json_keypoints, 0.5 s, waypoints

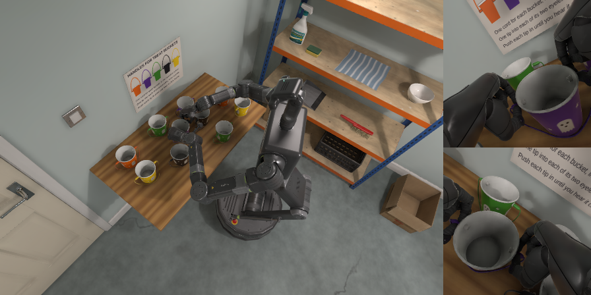R 549 -146 873, 4 19 -98, 97 -23 0, 0, tips 18 36 106, 19 54 108, 7 45 63, -10 43 56, -22 42 51. L 580 -26 872, 33 -22 -92, -91 17 -37, 0, tips 17 -37 106, 19 -55 108, 7 -45 63, -10 -43 56, -22 -41 51. Base. Camera 156 732 2143, 9 -51 -85, -96 -27 7
{"right": {"points": [544.2, -168.3, 990.4, 539.4, -143.3, 872.6, 558.8, -148.0, 872.6], "thumb": [18.2, 35.9, 106.3], "index": [18.9, 54.2, 107.9], "middle": [6.8, 44.7, 63.1], "ring": [-10.1, 43.1, 56.1], "little": [-22.1, 41.7, 51.3]}, "left": {"points": [540.6, 0.6, 982.0, 571.4, -24.3, 868.3, 589.6, -27.7, 875.7], "thumb": [17.1, -37.3, 105.6], "index": [19.0, -55.5, 108.0], "middle": [6.7, -45.2, 63.1], "ring": [-10.0, -43.3, 56.0], "little": [-22.0, -41.4, 51.4]}, "base": [0.0, 0.0, 0.000]}

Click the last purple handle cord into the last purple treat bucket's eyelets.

{"right": {"points": [543.9, -167.6, 990.3, 535.7, -141.8, 872.7, 561.8, -148.0, 872.5], "thumb": [18.1, 28.6, 106.9], "index": [17.7, 62.5, 107.6], "middle": [6.8, 44.2, 65.1], "ring": [-10.1, 42.2, 57.4], "little": [-21.4, 40.6, 52.3]}, "left": {"points": [539.9, -0.7, 982.1, 567.9, -25.1, 867.3, 591.6, -29.6, 877.0], "thumb": [17.1, -29.9, 106.8], "index": [17.8, -63.4, 107.5], "middle": [6.7, -44.7, 65.1], "ring": [-10.0, -42.4, 57.4], "little": [-21.6, -41.3, 51.6]}, "base": [-0.2, -0.1, 0.000]}
